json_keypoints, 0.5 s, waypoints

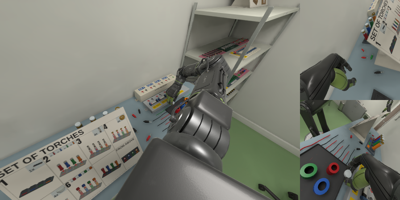R 210 -633 61, -1 1 -100, 25 97 1, 20, tips 15 28 124, 24 65 125, 6 63 125, -10 41 59, -22 41 54. L 556 193 232, 0 0 -100, -50 87 0, 13, tips 15 -27 124, 15 -66 125, 7 -44 74, -10 -40 66, -21 -39 60. Base. Head -59 44. Camera 65 -73 622, 37 -61 -70, -86 -51 0
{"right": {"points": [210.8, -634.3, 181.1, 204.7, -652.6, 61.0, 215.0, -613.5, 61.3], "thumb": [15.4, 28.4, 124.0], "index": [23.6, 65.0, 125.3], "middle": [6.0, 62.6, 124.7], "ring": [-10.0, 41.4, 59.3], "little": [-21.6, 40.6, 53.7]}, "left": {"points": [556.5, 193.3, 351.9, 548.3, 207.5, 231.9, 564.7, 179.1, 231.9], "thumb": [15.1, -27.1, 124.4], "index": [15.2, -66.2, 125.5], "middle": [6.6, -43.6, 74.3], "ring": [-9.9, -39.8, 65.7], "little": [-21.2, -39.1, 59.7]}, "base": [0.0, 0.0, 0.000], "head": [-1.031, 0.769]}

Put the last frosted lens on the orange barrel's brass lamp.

{"right": {"points": [294.8, -538.8, 229.4, 290.6, -549.5, 109.3, 296.9, -525.5, 109.5], "thumb": [15.3, 35.3, 123.0], "index": [23.1, 59.7, 124.3], "middle": [6.0, 59.5, 123.8], "ring": [-10.0, 42.6, 57.5], "little": [-21.6, 41.5, 51.9]}, "left": {"points": [556.1, 193.9, 352.1, 548.2, 207.4, 232.0, 564.0, 180.0, 232.1], "thumb": [15.5, -27.3, 124.4], "index": [14.7, -65.7, 125.3], "middle": [6.5, -43.7, 74.3], "ring": [-10.0, -39.9, 65.7], "little": [-20.9, -39.0, 59.7]}, "base": [-0.2, 0.4, 0.001], "head": [-1.016, 0.769]}
